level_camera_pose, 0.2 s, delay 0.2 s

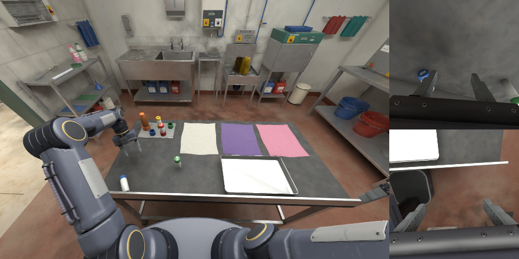R 566 416 128, 0 100 0, 100 0 0, 110. L -348 606 431, 21 93 -30, 92 -8 39, 65. Base. Head 0 45. Camera 709, 0 70 71, 100 0 0
R642604282500600500600500500110 L413652358521593470592492539065 B500500500 E500500

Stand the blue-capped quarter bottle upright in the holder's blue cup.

L404654340533579448587497549065 E499500
